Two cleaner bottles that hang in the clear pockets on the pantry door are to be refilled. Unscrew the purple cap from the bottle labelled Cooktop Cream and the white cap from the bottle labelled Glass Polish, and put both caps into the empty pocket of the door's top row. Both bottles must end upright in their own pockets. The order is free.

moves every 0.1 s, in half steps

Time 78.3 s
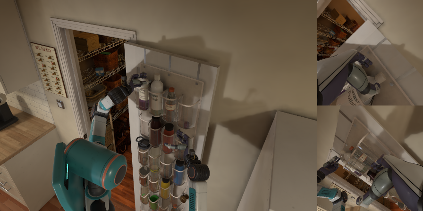C534 R524679445418500557557500582093t515490622i521603619m504605623r488606619l472602598e538737339 L488631514592500539539500408060t515490622i524415623m506415623r492469578l482468570e415691513

hold
hold
hold
hold
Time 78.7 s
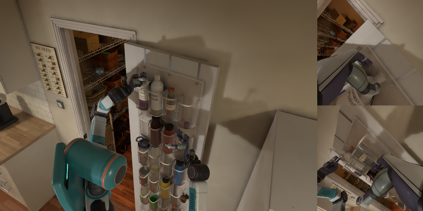C534 R524679445418500557557500582093t515490622i521603619m504605623r488606619l472602598e538737339 L488631514592500539539500408060t515490622i524415623m506415623r492469578l482468570e415691513

hold
hold
L529500513t500497500i500503500m500503500
L556498523t500495500i500505500m500505500
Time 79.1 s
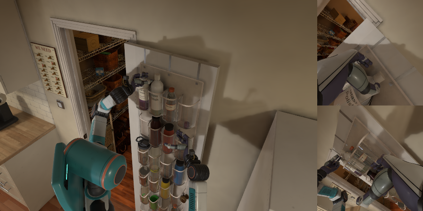C534 R523679445418500557557500582093t515490622i521603619m504605623r488606619l472602598e538737339 L492631516592500539539500408057t515489622i524417623m506416623r492469578l482468570e416691513

L564500526i500505500m500505500
L554500522i500505500m500505500
L528498511t499498500i500505500m500505500
L501498502t499498500i500505500m500505500
